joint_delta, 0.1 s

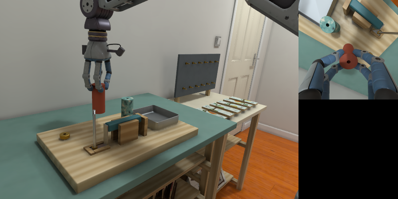R joints 74 52 55 0 73 -109, 476 -701 177, 0 0 -100, 82 57 0, 19, tips 19 -16 145, 18 19 146, -18 18 145, -18 -17 145. Torso joints 431. Base. Camera 809 -100 347, -66 -69 -29, -73 68 6

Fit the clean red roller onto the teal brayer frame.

R483453515500533517486t499525487i500463478m500464480r500535480
